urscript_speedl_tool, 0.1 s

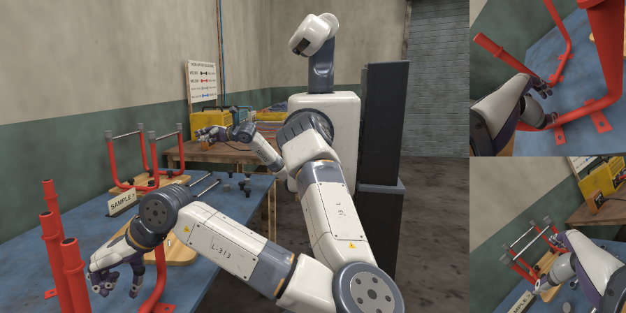R -169 221 1228, -96 25 -15, -18 -11 98, 96, tips 15 -12 123, 21 106 124, 4 106 125, -13 107 122, -28 104 102. L -239 378 474, -10 100 1, 98 10 -16, 37, tips 15 -21 124, 24 -73 126, 6 -73 125, -10 -40 66, -21 -39 59. Base. Camera 1201, -1 25 97, 100 4 0

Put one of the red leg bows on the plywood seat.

speedl(in_tool([0.000, 0.000, 0.000, 0.00, 0.00, 0.00]), a=5) # right
rq_move(0) # right
set_thumb([0.000, 0.000, 0.000]) # right
set_index([0.000, 0.000, 0.000]) # right
set_middle([0.000, 0.000, 0.000]) # right
set_ring([0.000, 0.000, 0.000]) # right
set_little([0.000, 0.000, 0.000]) # right
speedl(in_tool([-0.039, 0.031, 0.056, -0.24, 0.01, 0.22]), a=5) # left
rq_move(154) # left
set_thumb([0.000, 0.000, 0.000]) # left
set_index([0.000, 0.000, 0.000]) # left
set_middle([0.000, 0.000, 0.000]) # left
set_ring([0.000, 0.000, 0.000]) # left
set_little([0.000, 0.000, 0.000]) # left
set_base([0.000, 0.000, 0.00])
